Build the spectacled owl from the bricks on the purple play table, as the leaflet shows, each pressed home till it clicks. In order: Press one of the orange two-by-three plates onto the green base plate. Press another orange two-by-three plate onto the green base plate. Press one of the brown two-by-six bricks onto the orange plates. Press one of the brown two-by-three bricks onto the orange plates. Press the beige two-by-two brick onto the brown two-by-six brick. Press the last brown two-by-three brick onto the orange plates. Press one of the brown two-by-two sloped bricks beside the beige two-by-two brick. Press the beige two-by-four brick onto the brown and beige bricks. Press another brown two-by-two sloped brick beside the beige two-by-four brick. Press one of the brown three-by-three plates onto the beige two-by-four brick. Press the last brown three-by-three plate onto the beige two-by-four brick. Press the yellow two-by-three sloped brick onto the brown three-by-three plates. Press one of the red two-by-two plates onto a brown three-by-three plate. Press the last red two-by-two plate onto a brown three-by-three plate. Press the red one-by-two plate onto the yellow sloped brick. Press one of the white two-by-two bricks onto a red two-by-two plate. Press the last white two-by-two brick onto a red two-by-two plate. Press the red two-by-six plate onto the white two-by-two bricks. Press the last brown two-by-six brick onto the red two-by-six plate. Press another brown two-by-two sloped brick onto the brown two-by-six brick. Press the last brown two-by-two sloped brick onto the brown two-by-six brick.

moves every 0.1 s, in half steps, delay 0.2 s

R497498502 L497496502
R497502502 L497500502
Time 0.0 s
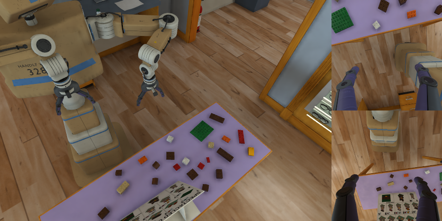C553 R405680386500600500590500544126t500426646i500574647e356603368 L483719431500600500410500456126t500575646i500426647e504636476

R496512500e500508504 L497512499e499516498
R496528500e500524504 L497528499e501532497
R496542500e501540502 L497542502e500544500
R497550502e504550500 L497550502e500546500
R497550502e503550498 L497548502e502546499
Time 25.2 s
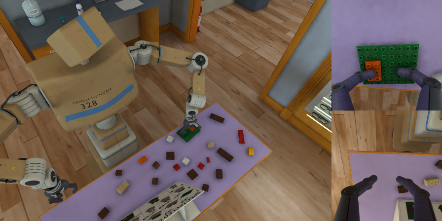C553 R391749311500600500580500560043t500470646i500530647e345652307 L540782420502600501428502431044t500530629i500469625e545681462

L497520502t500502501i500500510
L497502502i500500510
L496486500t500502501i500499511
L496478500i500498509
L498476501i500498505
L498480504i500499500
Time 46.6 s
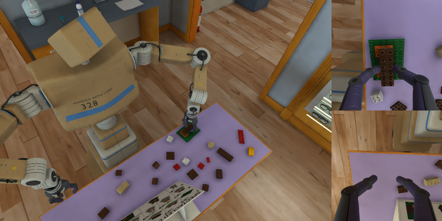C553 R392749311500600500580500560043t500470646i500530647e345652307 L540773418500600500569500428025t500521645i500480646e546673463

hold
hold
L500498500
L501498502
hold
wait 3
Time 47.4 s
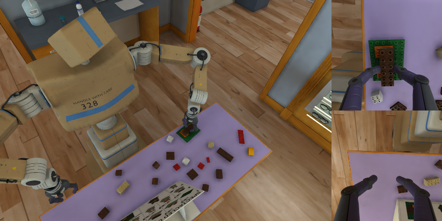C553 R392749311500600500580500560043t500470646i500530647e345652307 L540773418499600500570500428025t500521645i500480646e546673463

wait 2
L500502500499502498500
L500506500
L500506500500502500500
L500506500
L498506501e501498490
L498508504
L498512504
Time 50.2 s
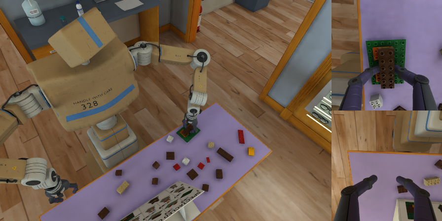C553 R392749311500600500580500560043t500470646i500530647e345652307 L540776418500600500569500427025t500521645i500480645e546674462

L498506501
L498512501
L498520501
L499524503
L499528503
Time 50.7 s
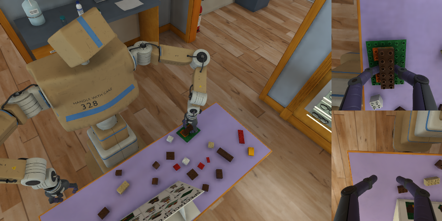C553 R391749311500600500580500560043t500470646i500530647e345652307 L540777418500600500569500427024t500521645i500480645e546675462

hold
hold
hold
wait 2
L496508505
L496500505
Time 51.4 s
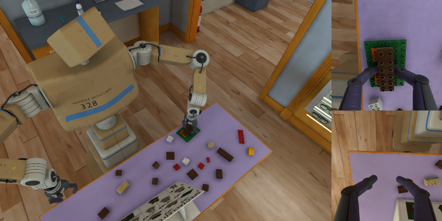C553 R391749311500600500580500560043t500470646i500530647e345652307 L541778418500600499569499427024t500520644i500479645e546676462

L498496504
L498494504
L497494502500498500500
L497494499
L499498498
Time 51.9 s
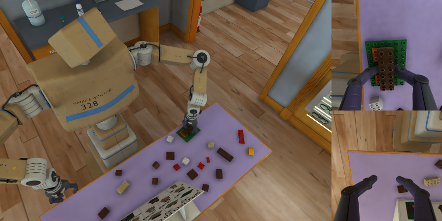C553 R392749311500600500580500560043t500470646i500530647e345652307 L540778418500600500569500427025t500520645i500479645e546675462

L500500500
L498504501
L498506501
L498512501
L497518502
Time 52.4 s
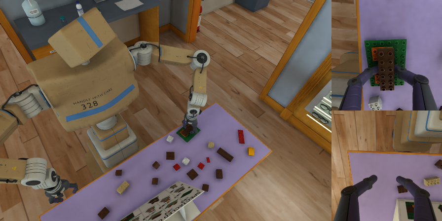C553 R392749311500600500580500560043t500470646i500530647e345652307 L540778418500600500569500428025t500520644i500479645e546675462

L497524502
L497528502
hold
hold
L498516504t500480492i500534485
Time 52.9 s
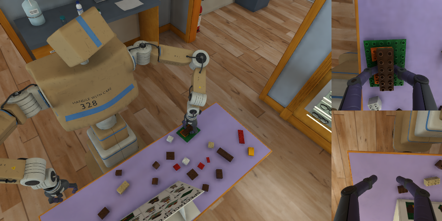C553 R391749311500600500580500560043t500470646i500530647e345652307 L541778418501600499569499428024t500519644i500478645e545676461

L496506505t500493498i500513497
L496500505t500501500i500500501
L497496502t500503500i500497500
Lt500504500i500495500
L497492502500498500500
L498468501500486500500
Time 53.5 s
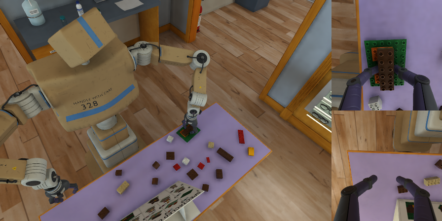C553 R392749311500600500580500560043t500470646i500530647e345653307 L541778418500600500569500428028t500522644i500478645e546676462

L498444501500468500500t500504501i500495501
L499454503500436500500t500505501i500495501
L501480502500408500500t500506501e501492497
L501496502501392502500i500497501
L500498500501382502500t500503501
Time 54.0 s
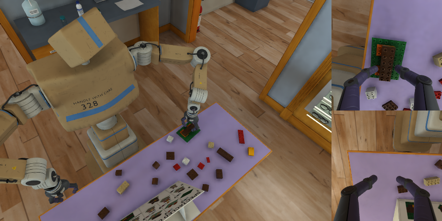C553 R392749311500600500580500560043t500470646i500530647e345652307 L540770418500600499585499447040t500527645i500471646e546673464

L498498501501382502500
L498498501500386500500
L498498501500408500500
L498498501500430500500
L498502501500460500500
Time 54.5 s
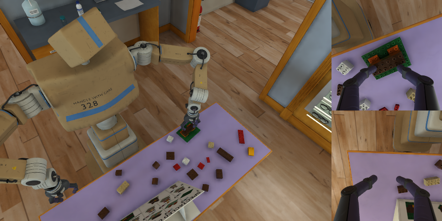C553 R392749311500600500580500560043t500470646i500530647e345652307 L541770418500600500591500542047t500532646i500468647e546674465

L499510503500486500500
L498518501
L498520501t500501500
L498524501
L499526503i500497501
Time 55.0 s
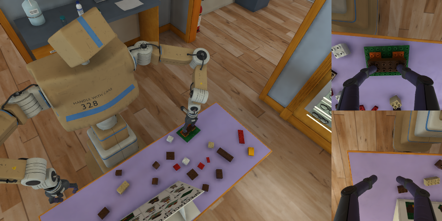C553 R392749311500600500580500560043t500470646i500530647e345652307 L541772418500600500572500570046t500532646i500469646e545676465

L501524502
Li500496502
hold
Lt500501502i500495503
L499520503t500503502i500493503
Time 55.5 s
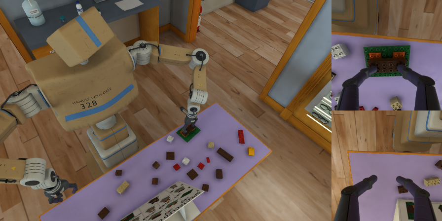C553 R391749311500600500580500560043t500470646i500530647e346652307 L540773418500600500572500569046t500532645i500470645e545676464

R501498502500496500500 L499506503i500492503
R503498501500490500500 L499490503i500491503
R503502498500472500500 L499480503e502486499
R503506493500450500500 L498474501t500504501i500492502
R502512489499428498500e505518497 L494480502t500502500i500497500
R503516486499418498500 L485486502t500500499i500503499
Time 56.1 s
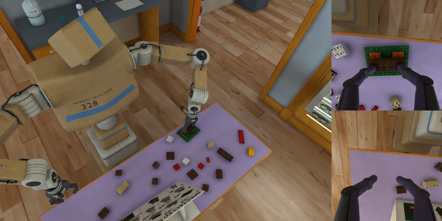C553 R392749311500600500574500567043t500470646i500530647e346653307 L541771418500600500572500569053t500534647i500465648e546675465

R503516486500420500500 L463484505t500499499i500505498
R505510490498434501500 L442476506
R503506493497458499500 L427470508
R499502498499480498500 L430472509t500496500i500504500e502488480
L452480507t500492499i500512498e502486480
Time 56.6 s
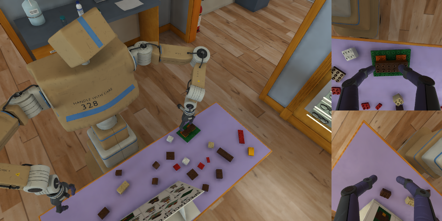C553 R394753307500600501519500598043t500470646i500530647e348656306 L534766419500600499572500569053t500535646i500466647e546673465

L474488504t500496500i500504500e501484483
Lt500490498i500514497e500494493
Lt500502500i500497501
hold
Lt500505501
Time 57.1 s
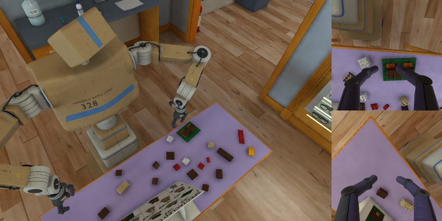C553 R394754307500600500510500599043t500470646i500530647e348656306 L524762420500600500572500569038t500528646i500474646e546670462

B500500501
B502503506
L498498501 B505509516
B509517527
B513524539
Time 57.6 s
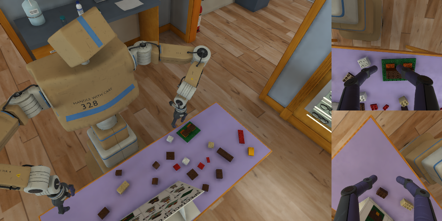C553 R395754307501600500510500600043t500470646i500530647e349656306 L524762421500600500572500570043t500531646i500471647e546671463

B516530550
B518536561
B520541568
B522544573
B524548579
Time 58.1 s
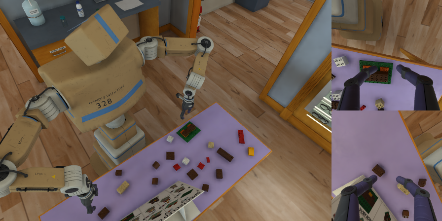C553 R427754308501600500494500600043t500470646i500530647e382656300 L538762440500600500560500580043t500530646i500471647e553671486

B524549581
B525552584
B525551583
B524549580
B523546576
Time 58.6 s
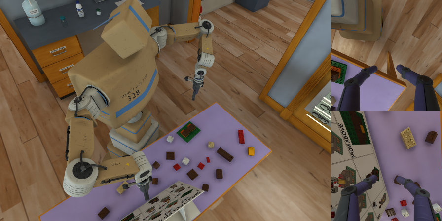C553 R485754323500600501467500594043t500470646i500530647e443656303 L555762480500600500536500593043t500531646i500471647e557671529

B521542569
B519537562
B516531552
B513525542
B509518530
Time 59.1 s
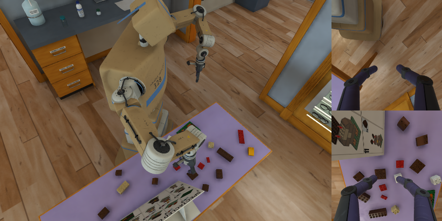C553 R533753352500600500444500583043t500470646i500530647e498656321 L560763522500600499511501599043t500531646i500471647e550671569

B506511519
hold
R498500497500500500500
hold
hold
